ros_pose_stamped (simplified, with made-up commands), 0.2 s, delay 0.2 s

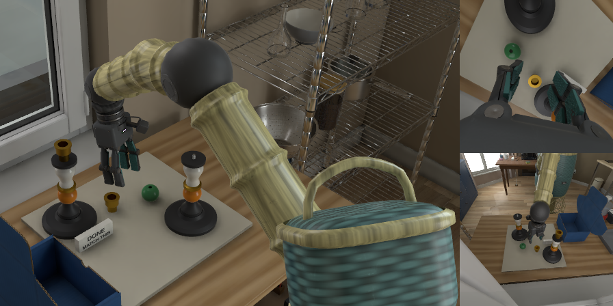R 795 -527 141, -17 -1 -98, -10 100 1, 59. Camera -18 499 1191, 37 -71 -60, -86 -50 7
pose: {position: {x: 0.7950, y: -0.5270, z: 0.1408}, orientation: {x: 0.049, y: -0.995, z: 0.000, w: 0.088}}
gripper: {position: 0.0588}

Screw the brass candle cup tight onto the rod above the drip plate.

pose: {position: {x: 0.8146, y: -0.5181, z: 0.1152}, orientation: {x: 0.359, y: -0.933, z: 0.003, w: 0.013}}
